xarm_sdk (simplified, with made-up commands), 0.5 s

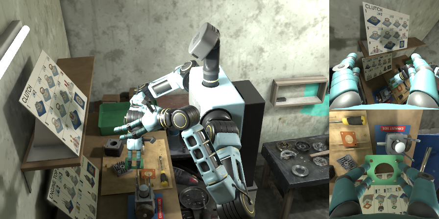R 383 -16 261, 11 7 -99, 9 99 8, 58, tips 19 -37 131, 19 37 131, -19 37 131, -19 -37 131. L 385 203 639, 74 -59 -33, -54 -81 23, 112, tips 19 66 131, 19 -66 131, -19 -66 131, -19 66 131. Base. Camera 399 1167 1305, -11 -83 -55, -99 16 -3
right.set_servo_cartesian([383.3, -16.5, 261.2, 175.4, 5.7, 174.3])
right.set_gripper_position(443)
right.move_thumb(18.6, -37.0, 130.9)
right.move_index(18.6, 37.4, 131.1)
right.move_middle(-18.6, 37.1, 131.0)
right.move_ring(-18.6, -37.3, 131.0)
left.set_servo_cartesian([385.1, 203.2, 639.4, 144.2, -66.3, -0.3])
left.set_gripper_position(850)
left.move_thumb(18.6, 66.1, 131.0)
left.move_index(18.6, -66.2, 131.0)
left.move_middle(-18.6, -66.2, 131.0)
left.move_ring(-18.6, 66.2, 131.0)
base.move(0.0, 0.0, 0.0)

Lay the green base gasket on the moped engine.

right.set_servo_cartesian([356.9, 52.5, 238.0, 180.0, -0.1, 174.5])
right.set_gripper_position(331)
right.move_thumb(18.6, -25.1, 129.2)
right.move_index(18.6, 18.5, 128.1)
right.move_middle(-18.6, 18.2, 127.9)
right.move_ring(-18.6, -19.4, 128.0)
left.set_servo_cartesian([384.4, 204.3, 639.5, 144.2, -66.5, -0.4])
base.move(-0.2, 0.0, 0.0)
